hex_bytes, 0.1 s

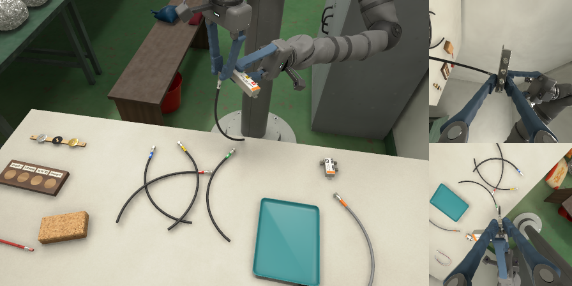R 1 456 572, -7 100 -7, -65 0 76, 10. L 37 474 593, -74 -26 -62, 32 -95 2, 16. Camera 753, -3 78 62, 100 4 0

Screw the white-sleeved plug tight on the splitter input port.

8007F97FF800800800F0E7FE8187FC80B805A92FF0
